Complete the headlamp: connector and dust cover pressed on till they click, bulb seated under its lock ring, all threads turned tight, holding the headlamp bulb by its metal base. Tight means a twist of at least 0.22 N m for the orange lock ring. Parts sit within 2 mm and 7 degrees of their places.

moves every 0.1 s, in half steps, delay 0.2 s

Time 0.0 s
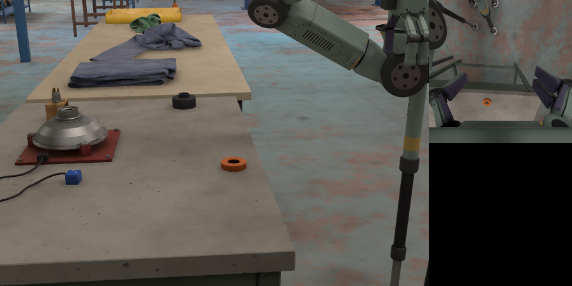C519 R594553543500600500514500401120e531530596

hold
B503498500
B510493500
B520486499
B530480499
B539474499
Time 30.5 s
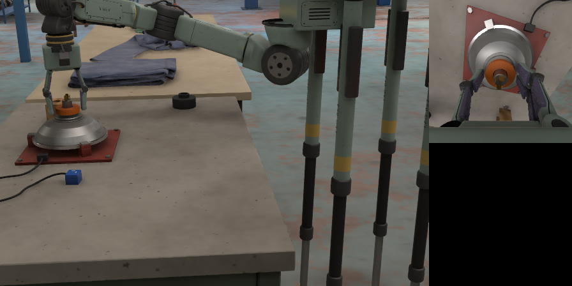C519 R406589588500600500408500462060e461548657

R498500500500554500500
R498502500500584502500
R500502500500604502500
R500502500500610500500
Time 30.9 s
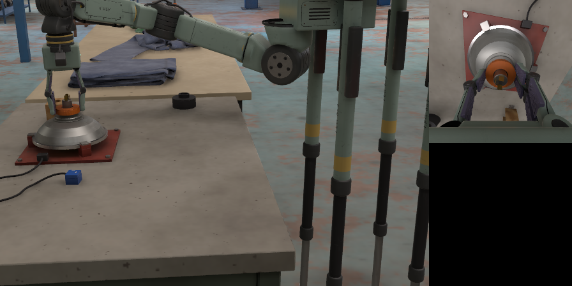C519 R407589588500600500400500494056e462547657

R500502500500610500500
R500502500500612500500
R500502500500612500500
R500502500500612500500
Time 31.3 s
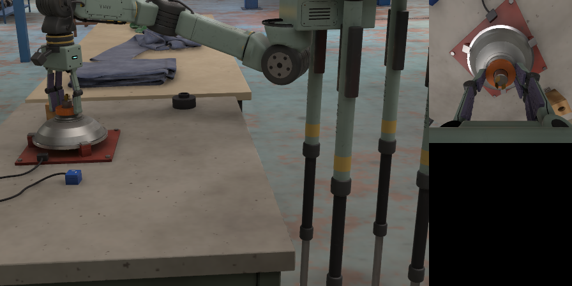C519 R407589588500600500427500568056e463544657

R500502500500612500500
R500502500500612500500
R500502500500608500500
R500502500500610500500
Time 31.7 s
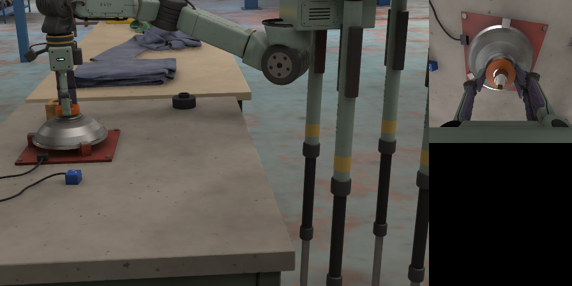C519 R407589588500600500499500600056e464540657

R500502500500612500500e502496500
R500502500500610500500
R500502500500608500500e502496500
R500502500500596500500e496508500
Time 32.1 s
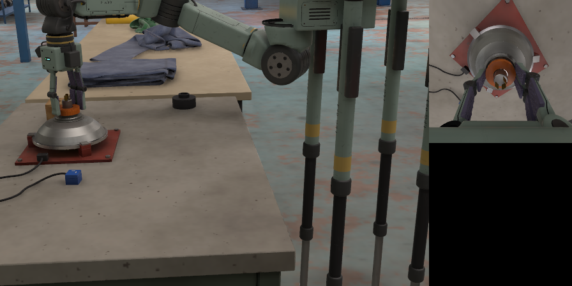C519 R406589588500600500573500569056e465537657

R500502498500584500500
R500502498500570500500
R500500498500554500500
R500500498500538500500
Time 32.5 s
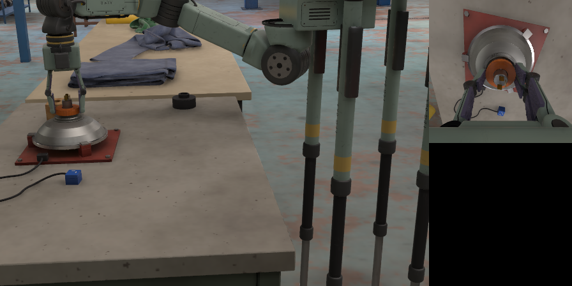C519 R407589589500600500599500513056e465537657

R500500498500528500500
R500500498500518500500
hold
hold
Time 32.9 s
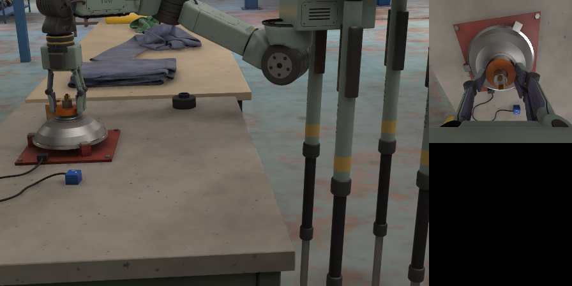C519 R407589589500600500600500493056e466536656

R500500500500500500500
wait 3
R500500498500500500513
hold
hold
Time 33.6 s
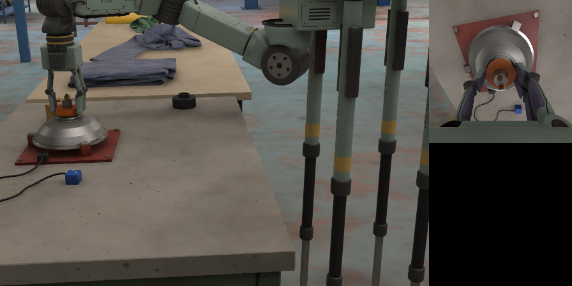C519 R407589588500600500600500493057e466536656

hold
hold
hold
hold
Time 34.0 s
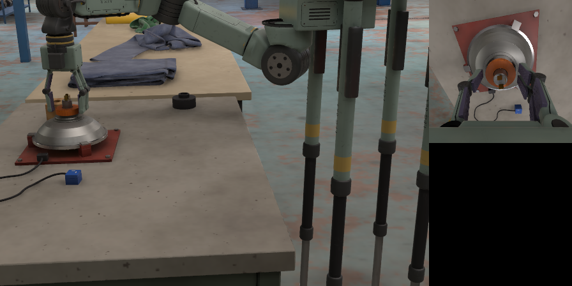C519 R407589588500600500600500493069e466536656

R502478500
R502456502500500500484
R506432508500498500500
R515424521
R535442550500496500500e523492551
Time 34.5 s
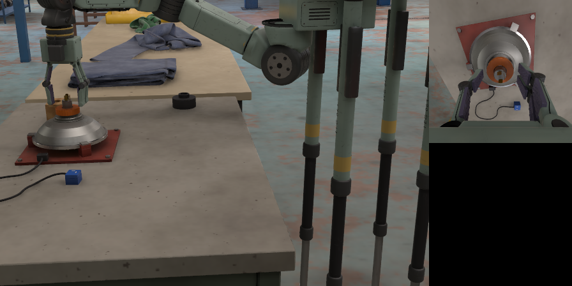C519 R407581589500600500600500493062e467532655

R554472579500496500500e533506590
R563494597500496498500
R569500598500496498500
R569506594500496498500
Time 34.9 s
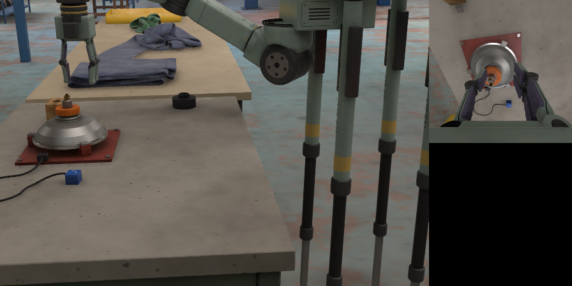C519 R417573604499600500600501496053e475531671

R569512596500496498500
R569516598500494498500
R569518598e579522584
R569520598500496498500e580532580
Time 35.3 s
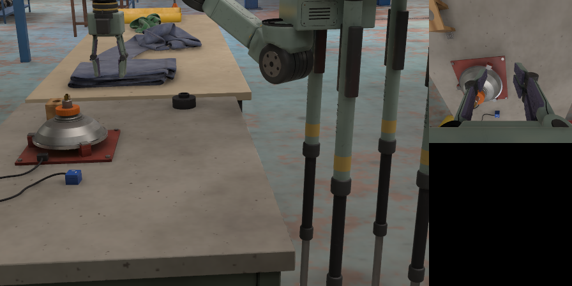C519 R432574623499600500600501499053e490531691

R567520594502494498500
R567522594e594522563
R569526596500496496500e603520556
R569528596500496496500
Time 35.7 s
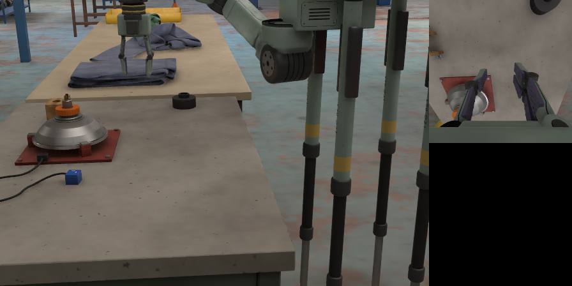C519 R446578643499600500600501502053e509537706

R567530594500494498500
R565534593e608538538
R565538593500496498500e612528526
R558542581502496498500e609506510
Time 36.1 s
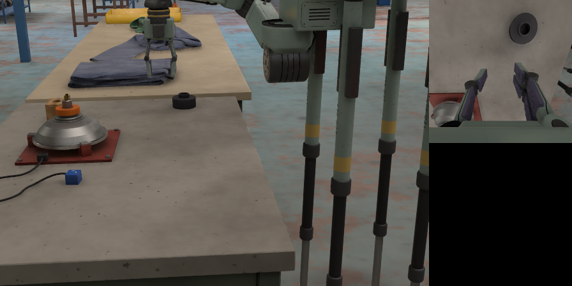C519 R461585664499600499600501506053e532544716

R552546571502496498500e596510505
R537544550e564520505
R520536529e534520504
R507522512e514512503
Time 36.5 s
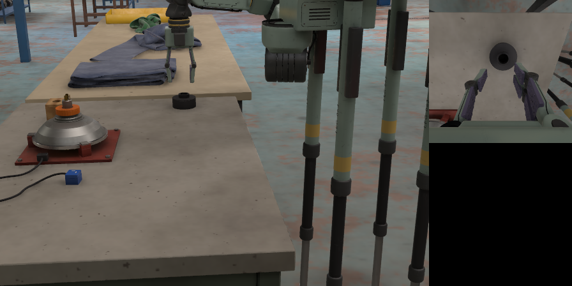C519 R472594678500600500600500508053e552548718

R502508504
hold
R500500500
R500502500
R496516502
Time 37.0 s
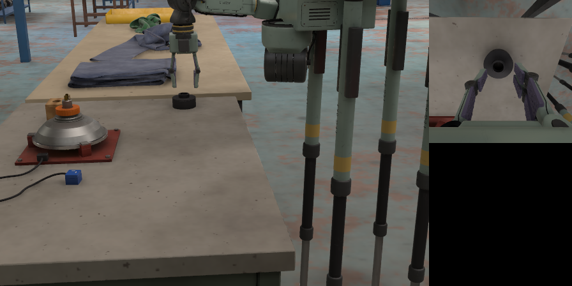C519 R473597680500600500600500508053e553550718

R492530504
R494532504
R496526502500500502460
R498516500500500502460
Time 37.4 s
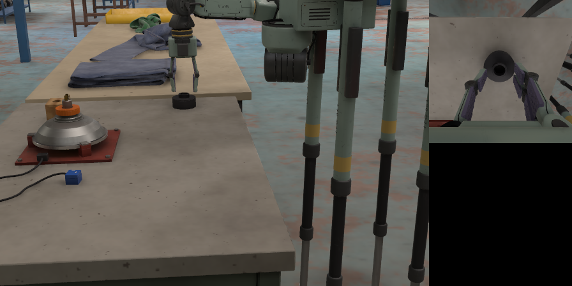C519 R472601681501600500600499508053e553552719

R500508500500500500460
R500502500500500500460
R500500500500500500460
hold
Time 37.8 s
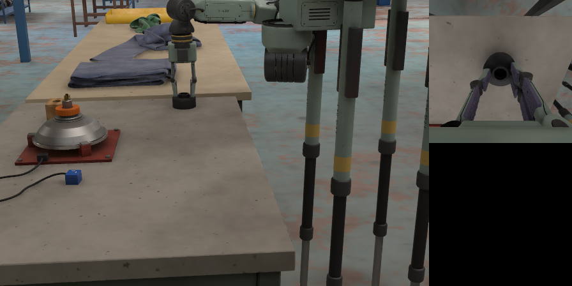C519 R471604681500600500600500508033e553553719

hold
hold
hold
R498478496
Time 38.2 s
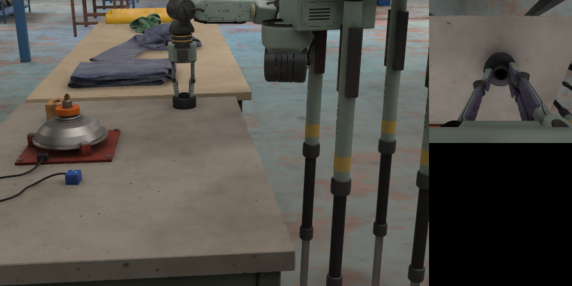C519 R471604681500600500600500508032e553553719

R491456488
R476438467500498500500
R461432444
R448432427500496500500
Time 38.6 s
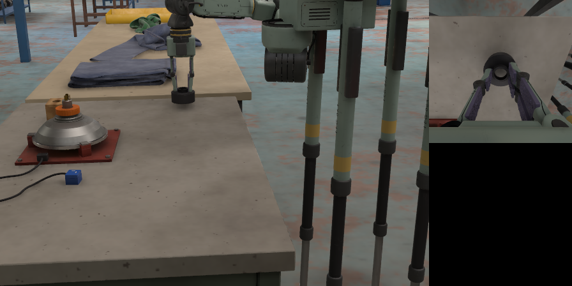C519 R469596678500600500600500509032e549548718

R441436415500496500500
R439446409500496500500e398454467
R435450405500496502500e382486468
R433454404498496502500e382492460
